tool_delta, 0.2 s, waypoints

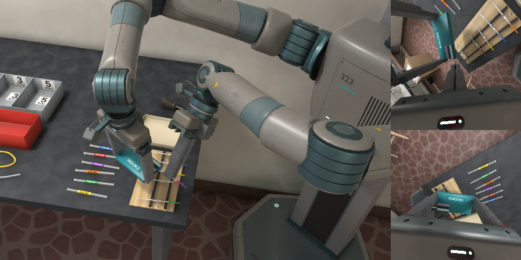R -104 722 633, 9 99 10, -73 0 69, 109. L -9 720 608, -36 85 -39, 59 53 62, 3. Camera 844, 5 68 73, 100 -7 0

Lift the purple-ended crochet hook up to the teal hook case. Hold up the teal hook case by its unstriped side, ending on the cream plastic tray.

R500500500500500499490 L516499499500501499497
